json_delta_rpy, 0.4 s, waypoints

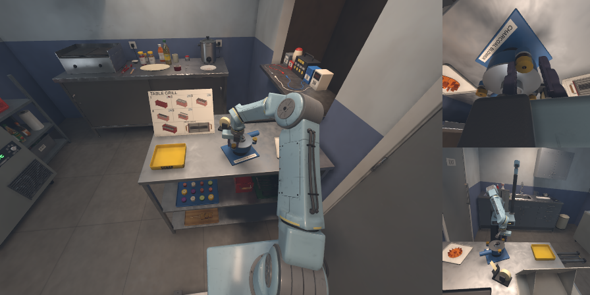R 644 32 985, 1 0 -100, 23 97 0, 34. Base. Head -6 44. Camera 22 176 1581, 71 -7 -70, -10 -100 0

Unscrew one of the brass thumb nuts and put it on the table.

{"arm": {"position": {"x": -4.5, "y": -0.7, "z": 0.0}, "rotation": {"roll": 0.0, "pitch": 0.0, "yaw": -12.8}}, "base": {"forward": 0.0, "left": 0.6, "turn_left": 0.0}}
